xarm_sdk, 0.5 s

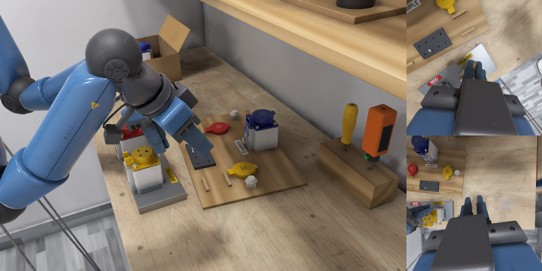R 439 -279 257, 53 8 -85, 14 -99 0, 15. L 413 -68 134, 22 -22 -95, -70 -71 0, 8. Base. Camera 264 -786 614, 28 79 -54, 92 -38 -7
right.set_servo_cartesian([439.2, -279.4, 257.1, -179.9, -32.1, 8.1])
right.set_gripper_position(136)
left.set_servo_cartesian([413.1, -67.7, 133.7, -179.9, -18.3, -44.8])
left.set_gripper_position(72)
base.move(0.0, 0.0, 0.0)

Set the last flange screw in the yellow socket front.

right.set_servo_cartesian([439.4, -279.3, 257.0, -179.9, -32.1, 8.1])
left.set_servo_cartesian([402.1, -74.4, 135.4, -180.2, -18.2, -44.9])
left.set_gripper_position(47)
base.move(-0.1, 0.0, 0.0)
